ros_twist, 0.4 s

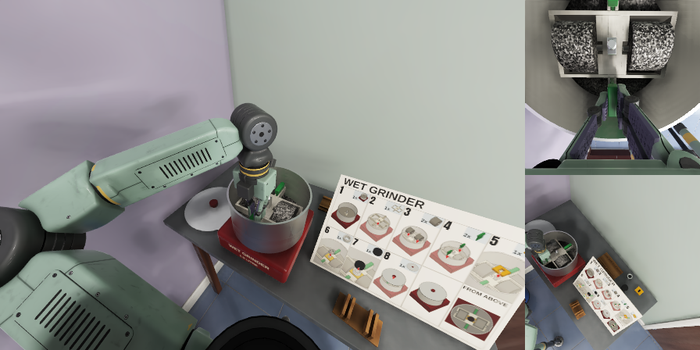R 547 21 207, 1 0 -100, -51 -86 -1, 13. Base. Camera 242 1 581, 78 0 -62, 1 -100 0

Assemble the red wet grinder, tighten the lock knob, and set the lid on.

twist: {linear: {x: 0.000, y: 0.001, z: -0.023}, angular: {x: 0.00, y: 0.00, z: 0.02}}
gripper: {position: 0.000}
cmd_vel: {linear: {x: 0.000, y: 0.000}, angular: {z: 0.000}}
